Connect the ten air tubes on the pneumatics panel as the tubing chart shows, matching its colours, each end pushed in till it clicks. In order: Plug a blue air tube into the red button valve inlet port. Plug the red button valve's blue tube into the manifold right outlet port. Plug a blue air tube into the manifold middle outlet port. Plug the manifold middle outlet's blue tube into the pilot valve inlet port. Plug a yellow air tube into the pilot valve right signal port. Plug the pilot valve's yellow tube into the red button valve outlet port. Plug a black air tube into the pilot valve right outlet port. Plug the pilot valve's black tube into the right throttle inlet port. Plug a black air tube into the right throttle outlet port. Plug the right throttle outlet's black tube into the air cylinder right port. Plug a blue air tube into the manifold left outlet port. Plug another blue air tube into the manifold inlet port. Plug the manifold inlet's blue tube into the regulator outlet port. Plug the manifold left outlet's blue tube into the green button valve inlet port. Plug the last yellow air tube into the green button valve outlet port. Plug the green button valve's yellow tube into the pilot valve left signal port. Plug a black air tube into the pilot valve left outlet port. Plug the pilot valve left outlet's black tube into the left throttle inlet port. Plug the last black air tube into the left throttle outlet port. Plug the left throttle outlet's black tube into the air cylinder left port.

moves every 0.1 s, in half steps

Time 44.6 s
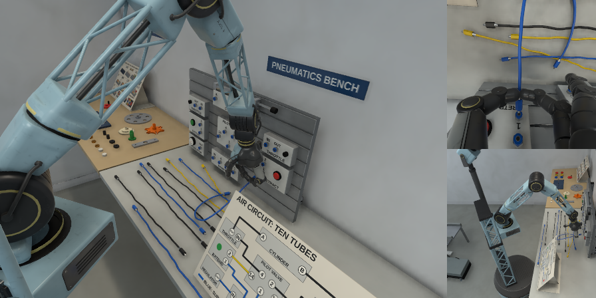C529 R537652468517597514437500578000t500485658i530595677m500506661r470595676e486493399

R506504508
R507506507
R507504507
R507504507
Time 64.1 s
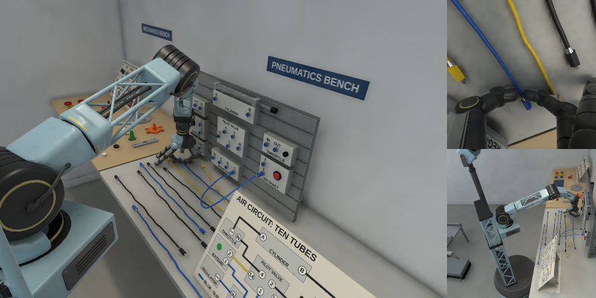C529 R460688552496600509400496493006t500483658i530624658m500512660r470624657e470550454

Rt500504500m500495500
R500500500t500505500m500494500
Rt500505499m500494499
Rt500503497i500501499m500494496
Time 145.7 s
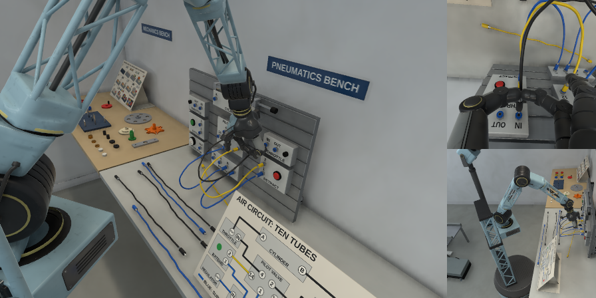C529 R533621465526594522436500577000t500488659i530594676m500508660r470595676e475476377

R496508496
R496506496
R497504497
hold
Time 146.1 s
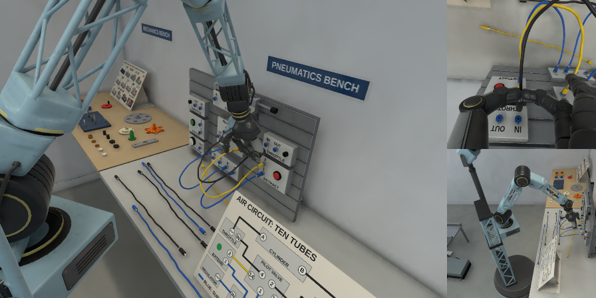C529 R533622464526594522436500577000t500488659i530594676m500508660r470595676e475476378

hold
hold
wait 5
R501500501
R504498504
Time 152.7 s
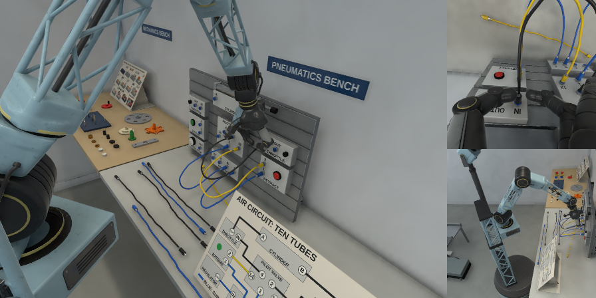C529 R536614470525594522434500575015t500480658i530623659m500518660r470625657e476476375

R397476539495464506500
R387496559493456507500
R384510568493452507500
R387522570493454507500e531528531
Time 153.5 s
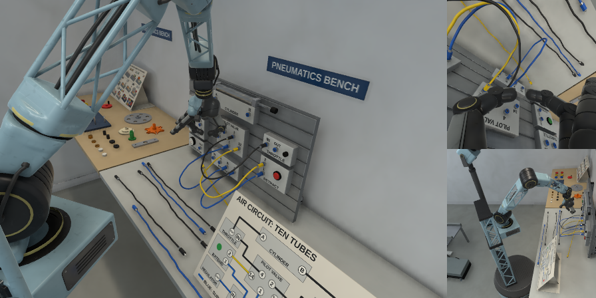C529 R492618494505598521403499524015t500480658i530623659m500518660r470625657e481484389

R401560567492462503500
R404566567493464502500
R405568565493464502500e511570591
R404568564493466502500e504572593
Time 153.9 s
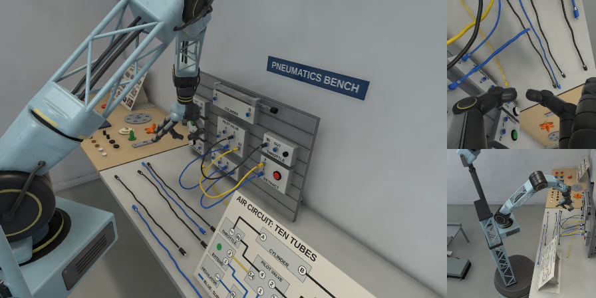C529 R467633510497599514400498492015t500480658i530623659m500518660r470625657e484497408

R404566564492468500500e490572594
R403566565493468499500
R403568565494468497500
R405568565494470497500
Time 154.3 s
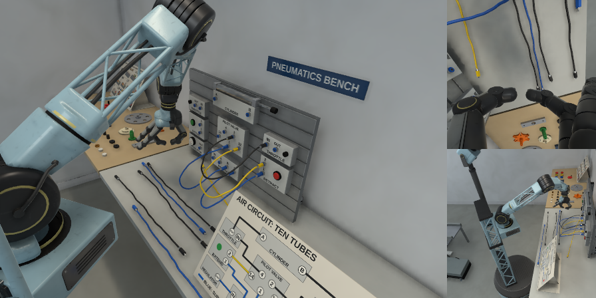C529 R446648525495600506405497468015t500480658i530623659m500518660r470625657e479514430

R405566565494472497500
R404566567493472496500
R408564562493474496500e440586581
R431548546497480497500e455566556
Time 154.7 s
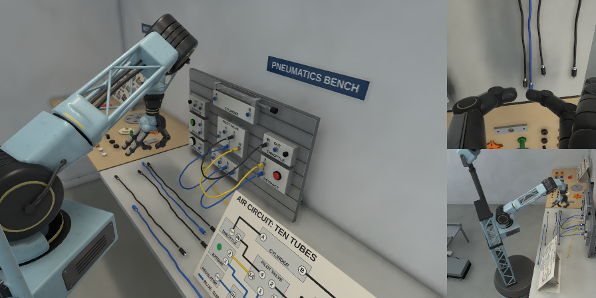C529 R426663539496600499414496449015t500480658i530623659m500518660r470625657e467533449

R460528526500488497500
R484510512501494499500
R492504506
hold
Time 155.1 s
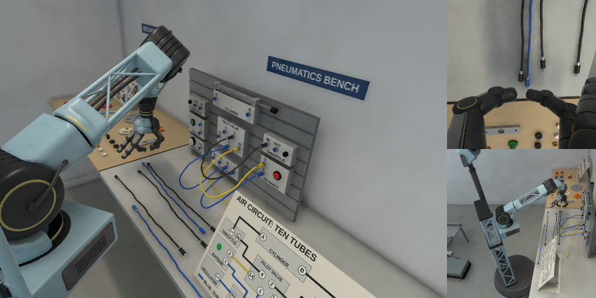C529 R420667543497600498417496444015t500480658i530623659m500518660r470625657e462539454

hold
hold
hold
R503516494500498500500
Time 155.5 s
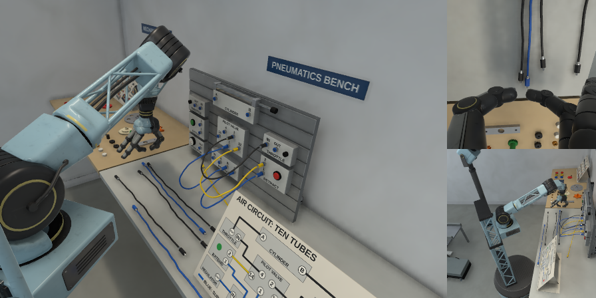C529 R420667543497600498418497444015t500480658i530623659m500518660r470625657e462538454

R505534488500494500500
R509550484500490500500
R512556478501488501500
R512556475501486501500
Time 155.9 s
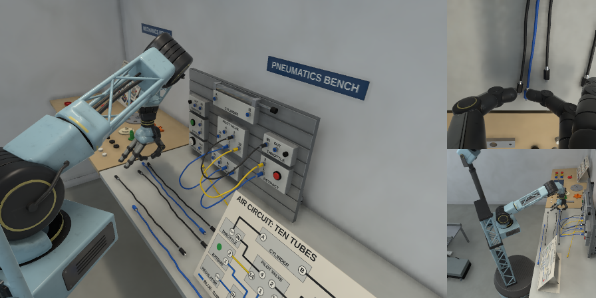C529 R422678539497600498422496437015t500480658i530623659m500518660r470625657e464543455

R510552480500488500500
R506546487500492500500
R504538493500496500500e509528505
R504524496e507522504
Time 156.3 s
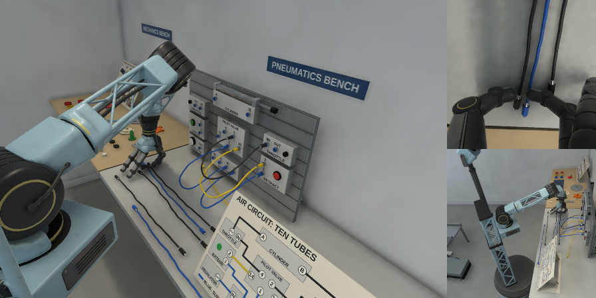C529 R424688536497600498426496433015t500480658i530623659m500518660r470625657e466548456

R501516499e500510503
hold
R500506500500500500500
hold
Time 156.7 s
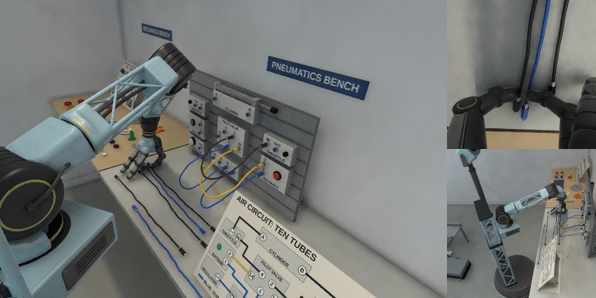C529 R423688536497600498426496433015t500480658i530623659m500517658r470625657e466549456

Rm500501503
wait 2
R501504501m500502504
R501502501t500502500i500502498m500501503
R501502501t500505500m500497502
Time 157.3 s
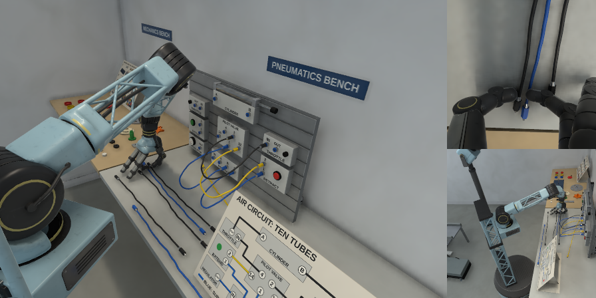C529 R423688536497600498426496433014t500480658i530623659m500518660r470625657e467549456

Rt500505500m500496501
Rt500505500m500500501
Rt500504500
Rt500504500
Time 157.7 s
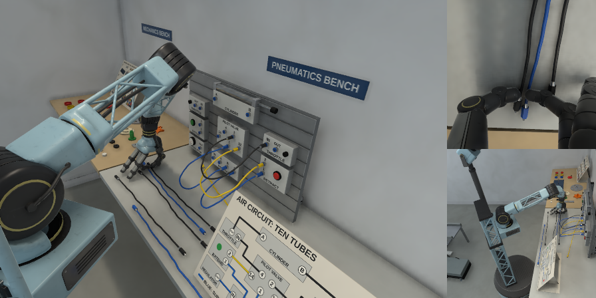C529 R423688536497600498426496433007t500486658i530622660m500516659r470625657e467549456

Rt500504500m500501501
Rt500504500
Rt500504500m500501501
Rt500504500
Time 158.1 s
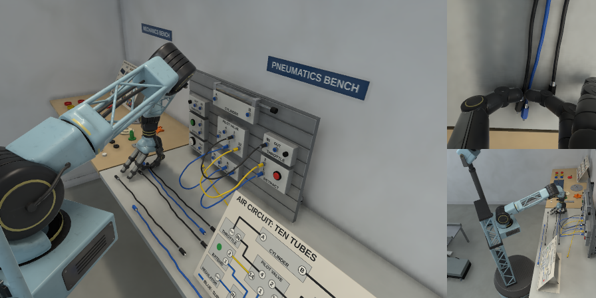C529 R423688536497600498426496433003t500490658i530622660m500517659r470625657e467549456

Rt500504500
Rt500504500
Rt500500499m500498500r500499501
Rt500505496i500499500m500489496r500496503
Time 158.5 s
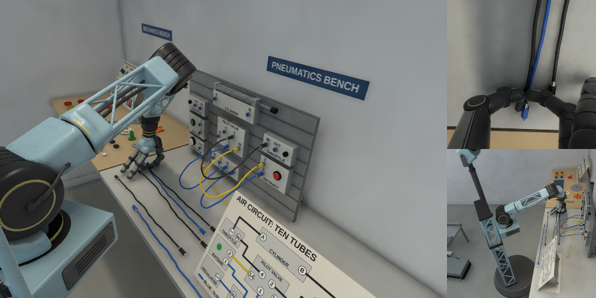C529 R424688536497600498426496433000t500493658i530622660m500517659r470625657e467549456

Rt500502500i500503497m500498501r500499500
Rt500503498i500503497m500495498r500499500
Rt500509493i500501499m500485492r500495504
Rt500515489i500497503m500476485
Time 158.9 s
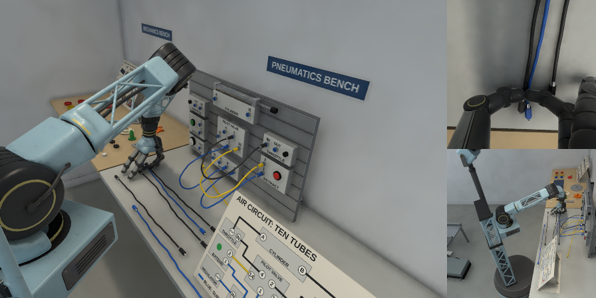C529 R423688536497600498426496433000t500494658i530619662m500515659r470621659e467549456

R500500500i500494505r500492506
R500492500i500494505r500492506
R500484500t500516488i500494504m500476485r500492505
R500472500i500495503r500492505
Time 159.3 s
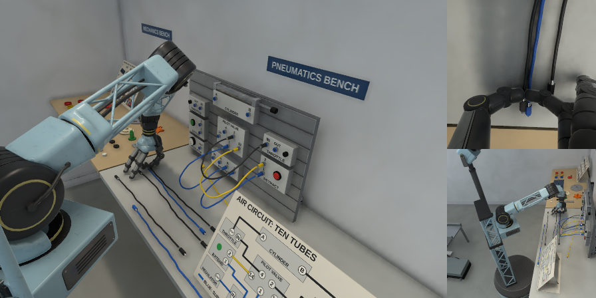C529 R424686536497600498426496433000t500494658i530611668m500515659r470611667e467548455

R500466500i500495503r500492505
R500476500i500493504m500475485r500492504
Ri500493504r500492504
Ri500494503m500475484r500493504
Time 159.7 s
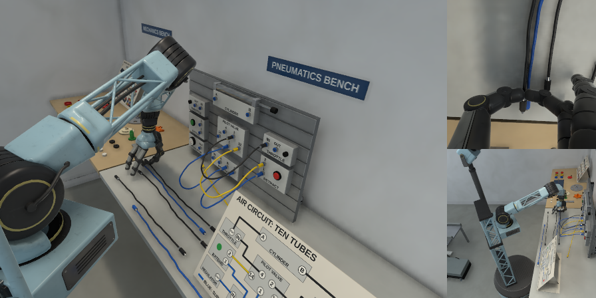C529 R424682536497600498426496433000t500494658i530603673m500514659r470601673e467545454

Rt500517488i500495502
Ri500495502r500496503
R500494500t500517487i500495502r500496502
R500472500i500496502
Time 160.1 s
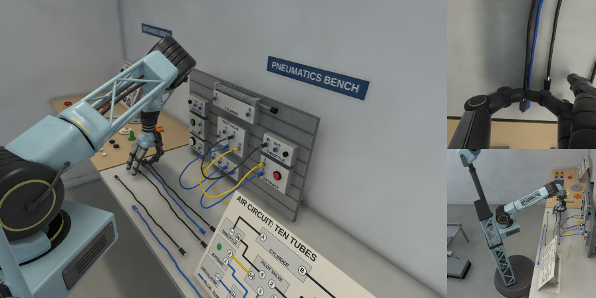C529 R424681536497600498426496433000t500494659i530597675m500515660r470596676e467545454

R499442501500502500500t500517487m500474483
R497406506500508503500
R498382511500512503500e507440471
R499370513500514503500
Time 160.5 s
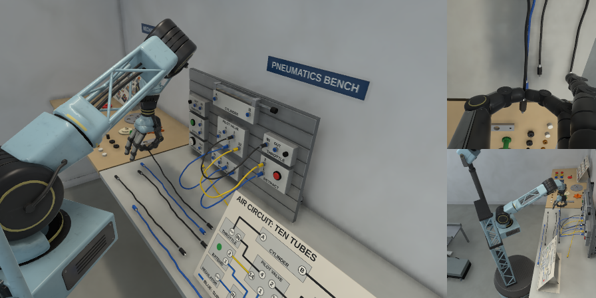C529 R423659538496600499422496438000t500494659i530595676m500515660r470594676e467533450

R496370513499516504500
R494370516499518504500
R495370517499518504500
R497370519499518504500e492452473
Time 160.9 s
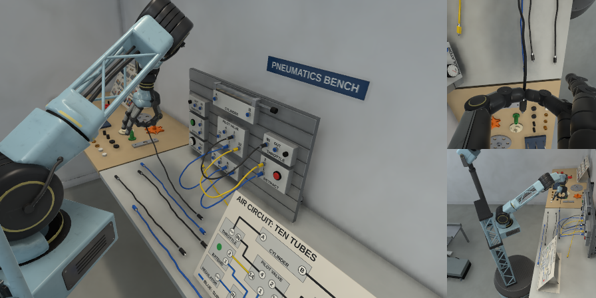C529 R422634541493600500415494447000t500494659i530595676m500515660r470594676e466519443

R496370516499518504500e490456475
R495370517499518504500e486456477
R494370516500518503500e482458478
R496372516500518503500
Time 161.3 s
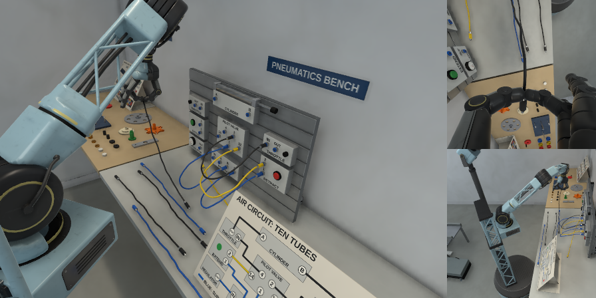C529 R420602544490599502408491461000t500494659i530595676m500514660r470594676e463509437

R498372511502520504500
R507372498502524504500
R520376478500526506500
R540394450502530507500
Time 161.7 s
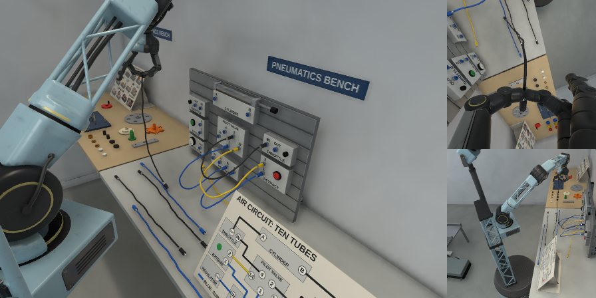C529 R423575542486599505403488478000t500494659i530595676m500514660r470594676e460498429

R556418427503534506500e528426398
R561442412503532506500e529428388
R562462411503530506500
R560474414503528506500
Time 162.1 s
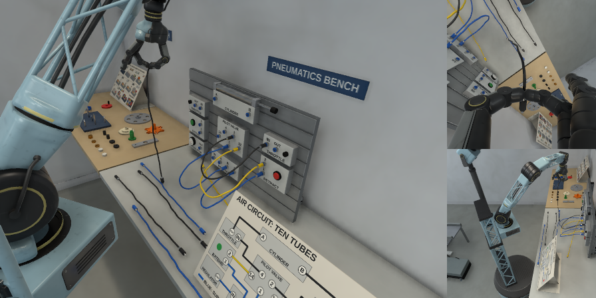C529 R436564524485598513401485502000t500494659i530595676m500514660r470594676e464482405

R557476417503526506500
R554476420502524504500
R552478425502522504500
R549478428502522504500
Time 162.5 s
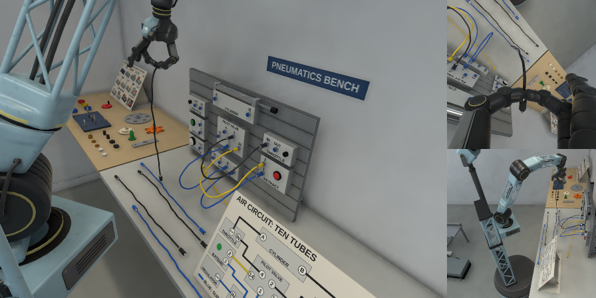C529 R447559507485597519404481519000t500494659i530595676m500514660r470594676e461471383

R548480430502522504500
R544484431502520504500
R544488434501518501500
R542490436501516501500e439472445
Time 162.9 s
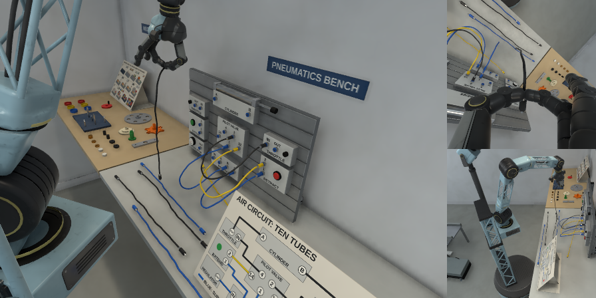C529 R457556492486596523408479533000t500494659i530595676m500514660r470594676e452463367

R542496433500516503500e416472456
R545502430501516501500e404472466
R546506428501514501500e409478472
R550516418501514501500e418484477
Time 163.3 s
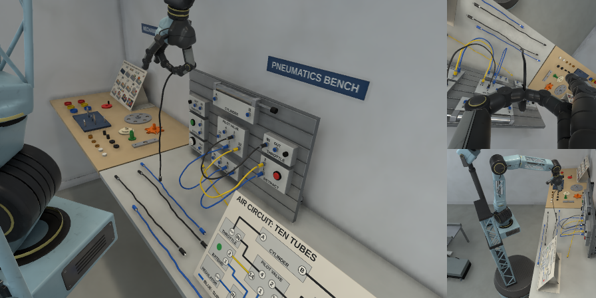C529 R466556477487595527412476542000t500494659i530595676m500514660r470594676e432457358

R559530405501514501500
R562542397500512500500
R560548395500510500500
R562552397500510500500
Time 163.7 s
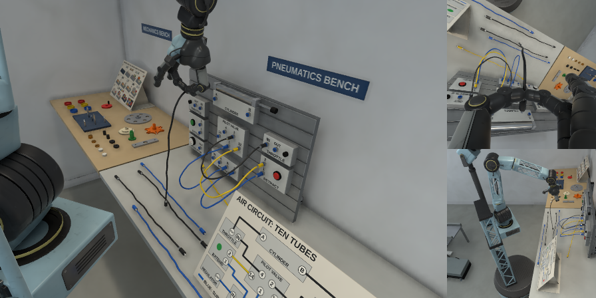C529 R480566455489595530417475549000t500494659i530595676m500514660r470594676e417455356

R563552395500510500500
R562552394500510500500
R560552395500510500500
R563556404500510500500
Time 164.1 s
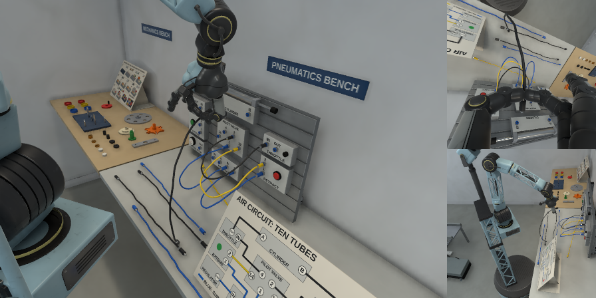C529 R494577432491594532421474555000t500494659i530595676m500514660r470594676e416455354

R573564417500510500500
R578568444500510500500
R573564482499508499500e608514471
R566560511499506499500
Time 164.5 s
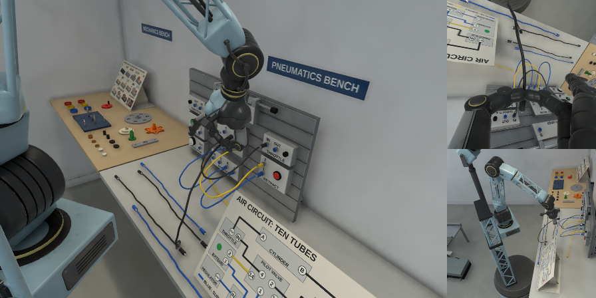C529 R509592423492594533425473560000t500494659i530595676m500514660r470594676e435457349

R562556532500506497500
R562556551501506499500
R563556565501506499500
R566560576
